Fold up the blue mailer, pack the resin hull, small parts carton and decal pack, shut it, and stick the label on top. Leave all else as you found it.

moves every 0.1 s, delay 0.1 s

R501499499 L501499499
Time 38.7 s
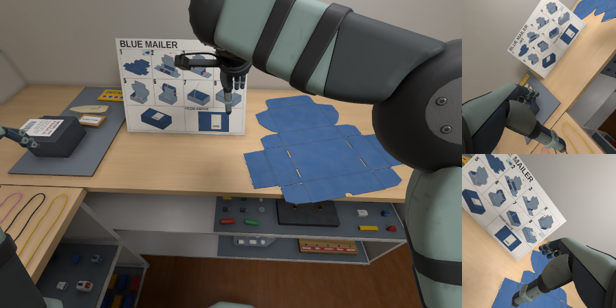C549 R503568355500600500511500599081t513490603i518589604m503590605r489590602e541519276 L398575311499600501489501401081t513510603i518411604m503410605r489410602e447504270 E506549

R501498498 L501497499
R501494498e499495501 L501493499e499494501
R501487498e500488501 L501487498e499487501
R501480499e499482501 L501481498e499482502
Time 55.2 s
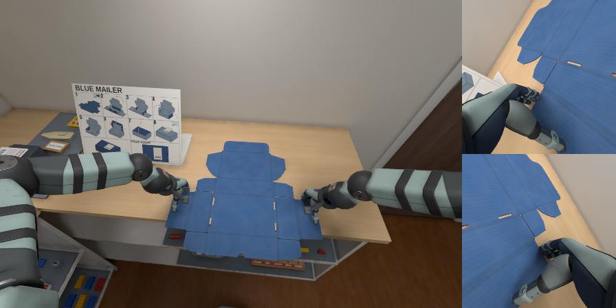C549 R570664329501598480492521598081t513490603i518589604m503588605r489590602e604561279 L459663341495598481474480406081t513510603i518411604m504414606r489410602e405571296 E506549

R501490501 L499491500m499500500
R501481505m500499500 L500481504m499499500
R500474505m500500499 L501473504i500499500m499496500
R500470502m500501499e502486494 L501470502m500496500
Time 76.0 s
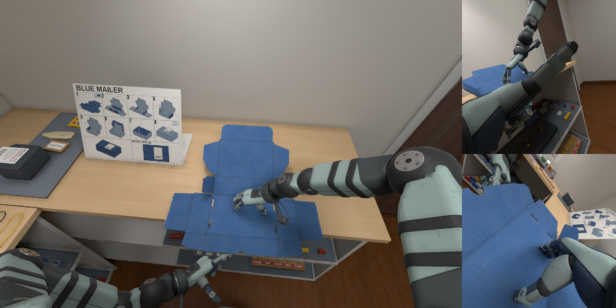C549 R519666332499600501403499524081t514493603i518589604m502590605r489590602e578565296 L496674284569572492452537420046t603484535i521386589m505466554r492468550e397611271 E506549

L503481501481498496500i503491490
Rt499501500 L503478506481499499500i503492490
L502474513482500502500i502492491
L501474519482501505500i502495493
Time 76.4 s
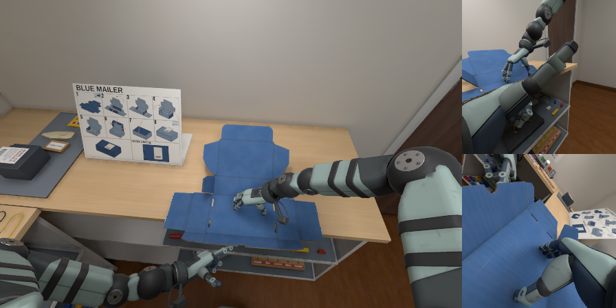C549 R519665332499600501403498524081t514493603i518589604m502591605r489590602e578565296 L497665284571566474454515412048t603484535i522382584m505466554r492468550e393604273 E506549

Rm502501500 L502476523482500506500i501496495
L503480526483499508500i501498497
L505484527485497509500i501498498
L506490529486495511500i502498498e515484524
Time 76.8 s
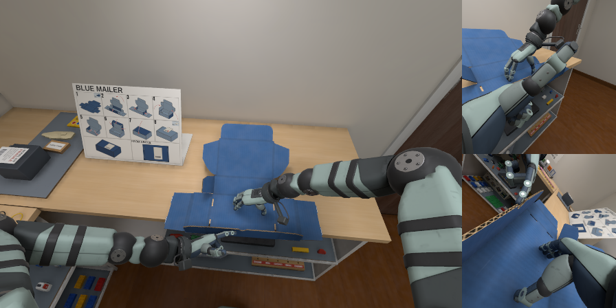C549 R519666332498600501403498525081t513493603i518589604m502591605r489590602e579566296 L498656292564564458455487412046t603484535i521385587m505466554r492468550e393592280 E506549

Rm502500501 L506497528487494512500i502497497e518487525
Rm503499501 L504500521492495508500i501496497
L502500509498498503500i498496496
L498500494505502497500i496495495
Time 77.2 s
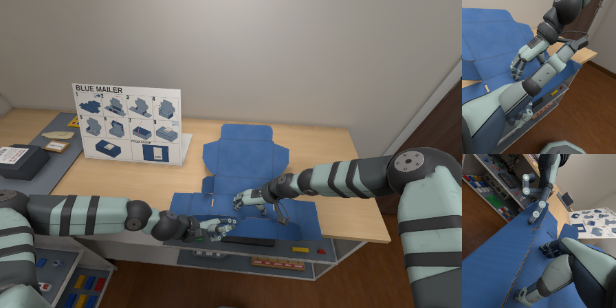C549 R519666332498600501403498525081t513494603i518589604m503591605r489590602e578566296 L499655300559565452463469412045t603484535i524387589m505466554r492468550e398586289 E506549

Rm502498501 L494501481511505491500i494491491
L493505474514505489500i494493493
L493510472515504489500i495495495
Rm503497501 L492516474516503491500i498499498
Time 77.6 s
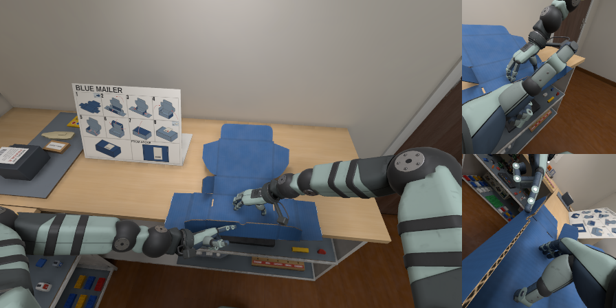C549 R519666332498600501403498525081t513493603i518589604m503591605r489590602e579566296 L498656292564564458455488412049t603484535i519380583m505466554r492468550e394589282 E506549

L489518477515502495500i502502503
Rt500501500 L479513486511504500500
Rm503497501 L467506496507507504500
L459502503505508506500
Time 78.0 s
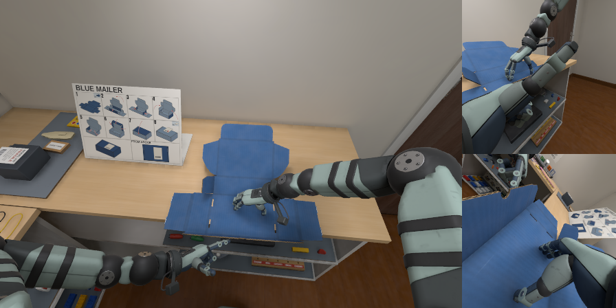C549 R519666332498600501403498525081t513493603i518589604m503591605r489590602e579566296 L491662285565568467449506414048t603484535i520382584m505466554r492468550e389595273 E506549

Rm503496501 L457500505504509507500
Rm503496502 L456500505503509508500
L456500505503509509500
Rm503496502 L456500505503509508500
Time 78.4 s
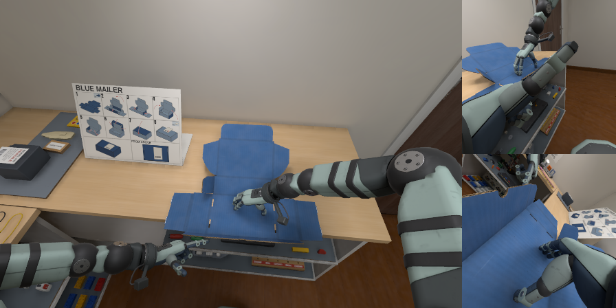C549 R519666332498600501403498525081t513493603i518589604m503591605r489590602e579566296 L472663287553577464438505422048t603484535i520382585m505466554r492468550e382584264 E506549

L458500505503509508500
Rm503495501 L473499503502506505500
hold
hold
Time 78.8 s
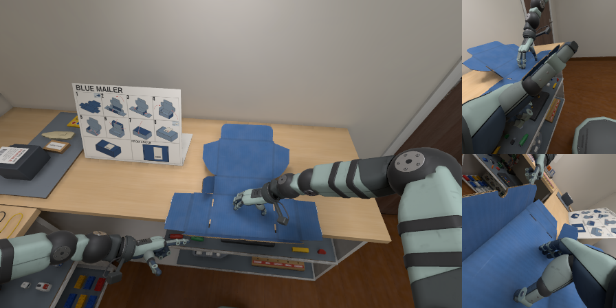C549 R519666332498600501403498525081t513493603i518589604m503590605r489590602e579566296 L457663289542583462430502428048t603484535i520382585m505466554r492468550e378578256 E506549

hold
hold
hold
L502500499
hold
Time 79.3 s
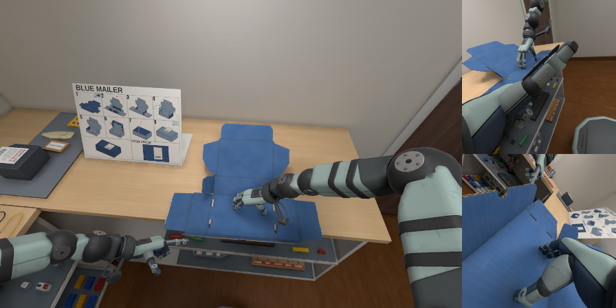C549 R519666332498600501403498525081t513493603i518589604m503590605r489590602e579566296 L457663289542583462430502428048t603484535i520382585m505466554r492468550e378578256 E506549

hold
hold
Rm502495502
hold
hold
hold
hold
hold
hold
Rm503494501
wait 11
Rm502494502 L500499503
L500498507500501501500
